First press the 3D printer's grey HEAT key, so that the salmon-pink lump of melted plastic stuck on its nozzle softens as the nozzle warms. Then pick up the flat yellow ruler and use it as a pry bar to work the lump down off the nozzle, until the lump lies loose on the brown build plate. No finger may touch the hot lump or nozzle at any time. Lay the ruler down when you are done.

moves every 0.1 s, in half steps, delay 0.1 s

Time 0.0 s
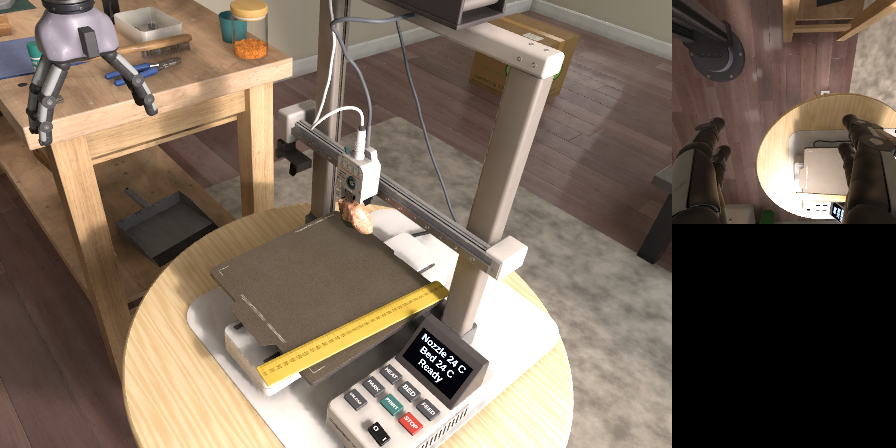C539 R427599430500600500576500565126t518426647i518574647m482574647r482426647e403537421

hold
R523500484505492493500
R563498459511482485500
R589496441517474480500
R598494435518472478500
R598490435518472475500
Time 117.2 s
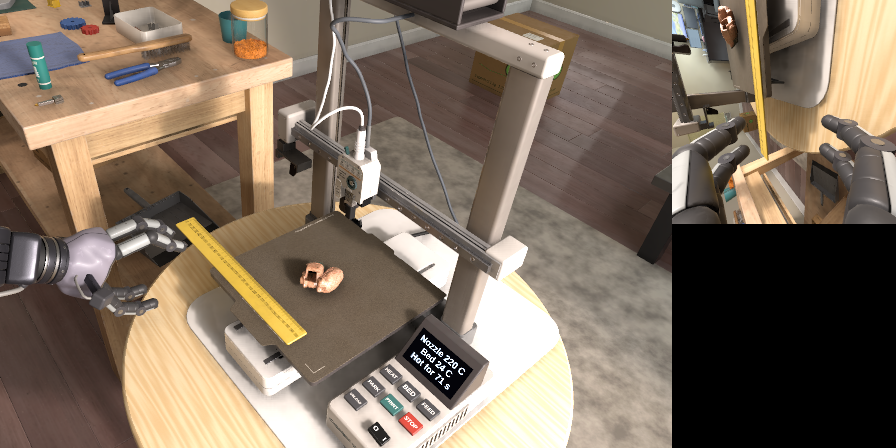C539 R448647405564555554458583464084t519450647i518550647m482550647r482450647e384613373

done
